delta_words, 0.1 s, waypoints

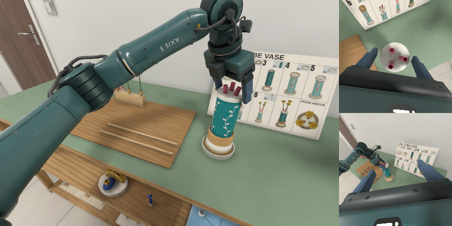R 378 -40 137, -26 29 92, 96 -5 29, 110. L 172 191 389, 38 90 22, 48 1 -88, 90. Base. Head 14 34. Camera 416, 0 56 83, 100 0 0

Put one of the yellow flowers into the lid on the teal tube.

R right 0 L left 6 up 18 near 2 tipleft 1 close 40 B500500500 E498500
